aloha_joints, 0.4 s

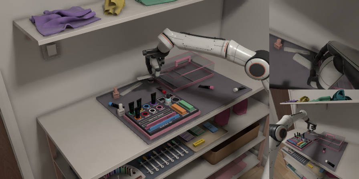R joints 1 35 55 -45 72 26, 824 -79 134, 1 1 -100, 77 -64 1, 10, tips 25 44 154, 25 87 156, 9 64 89, -14 61 80, -31 60 72. Torso joints 297. Base. Camera 153 1184 931, 45 -72 -52, -86 -51 -5
[0.018, 0.604, 0.965, -0.787, 1.262, 0.446, 0.07, 0.025, 0.044, 0.154, 0.025, 0.087, 0.156, 0.009, 0.064, 0.089, -0.014, 0.061, 0.080, -0.031, 0.060, 0.072, 0.297, 0.000, 0.000, 0.000]

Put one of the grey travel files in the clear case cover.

[0.088, 0.561, 0.961, -0.964, 1.482, 0.592, 0.00, 0.025, 0.051, 0.152, 0.026, 0.080, 0.154, 0.009, 0.064, 0.089, -0.014, 0.061, 0.079, -0.031, 0.059, 0.072, 0.296, 0.000, 0.000, 0.000]
